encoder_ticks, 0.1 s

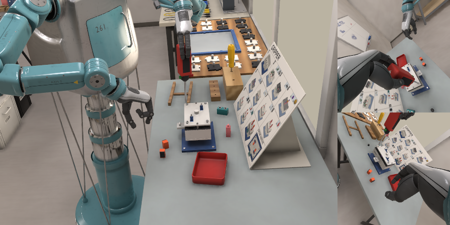R joints 44 68 -56 115 79 -49 -16, 410 -247 992, 0 0 -100, 57 82 0, 17, tips 15 24 124, 15 69 125, 7 44 74. L joints 56 27 -49 122 54 -90 20, 408 42 1108, 0 0 -100, -62 78 0, 37, tips 18 -21 125, 24 -74 126, 7 -71 125. Torso joints 411. Base. Camera 1039 -1012 1599, -49 71 -51, 85 52 -9
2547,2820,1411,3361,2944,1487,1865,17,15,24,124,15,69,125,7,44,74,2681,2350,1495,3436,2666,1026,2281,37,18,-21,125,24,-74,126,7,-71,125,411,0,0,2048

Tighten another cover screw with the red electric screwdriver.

2547,2821,1410,3361,2944,1487,1866,18,15,24,124,15,69,125,7,44,74,2687,2354,1501,3420,2705,1042,2225,22,21,-35,122,22,-63,124,6,-66,123,411,0,0,2048
